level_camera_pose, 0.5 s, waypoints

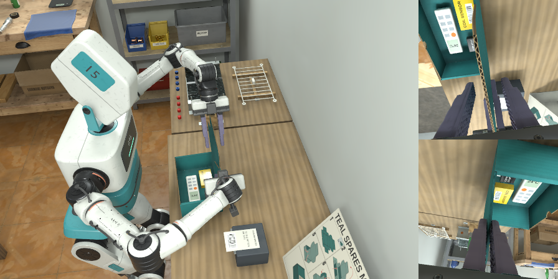R -20 1044 891, -13 64 76, -99 0 -17, 7. L -31 951 976, 7 91 -42, 99 0 16, 43. Base. Camera 1212, -4 69 72, 100 5 0
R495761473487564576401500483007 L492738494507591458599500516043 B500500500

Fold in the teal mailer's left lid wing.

R495763473487565575401500484000 L490736508508586449599500516044
